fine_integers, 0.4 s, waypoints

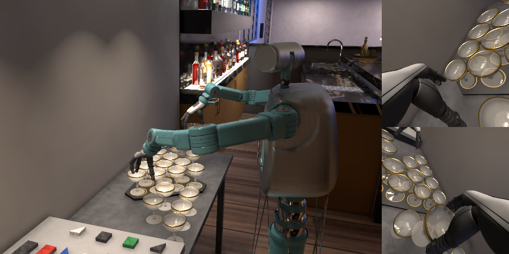R 543 -251 240, 0 -1 -100, 87 50 0, 81, tips 15 -1 125, 21 95 126, 4 94 126. L 630 220 159, 1 0 -100, -92 38 -1, 96, tips 15 9 124, 21 -101 126, 4 -103 125. Base. Camera 81 1377 783, 27 -91 -31, -96 -28 1
54266,-25118,24009,15713,27096,-143,8077,1531,-131,12521,2117,9482,12613,411,9411,12554,63000,22017,15879,-17390,26091,-43,9590,1497,876,12406,2125,-10123,12572,353,-10306,12542,0,0,0

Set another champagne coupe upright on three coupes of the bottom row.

58411,-8947,24813,15714,27089,-128,6591,1492,992,12690,2107,8828,12706,418,8949,12550,54976,30647,14212,-17457,26193,-16,9567,1501,881,12436,2127,-10261,12561,358,-10327,12540,22,-1,0
